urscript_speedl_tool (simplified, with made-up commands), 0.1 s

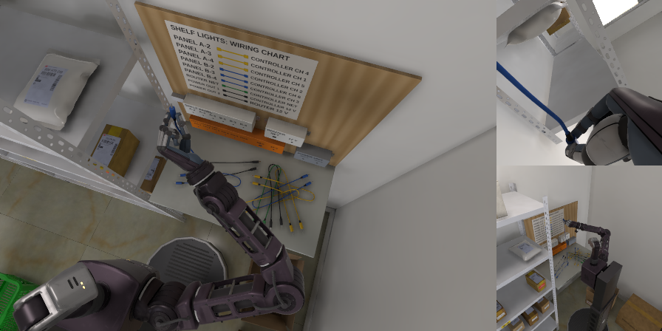R -155 495 279, -1 -37 93, -97 -21 -9, 1, tips 10 30 104, 13 49 106, 6 37 55, -8 35 49, -18 34 44. Base. Camera 1977, 1 94 33, 100 -1 0

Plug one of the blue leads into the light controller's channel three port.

speedl(in_tool([0.000, 0.000, 0.000, 0.00, 0.00, 0.00]), a=5)
rq_move(255)
set_thumb([0.000, 0.000, 0.000])
set_index([0.000, 0.000, 0.000])
set_middle([0.000, 0.000, 0.000])
set_ring([0.000, 0.000, 0.000])
set_little([0.000, 0.000, 0.000])
set_base([0.000, 0.000, 0.00])
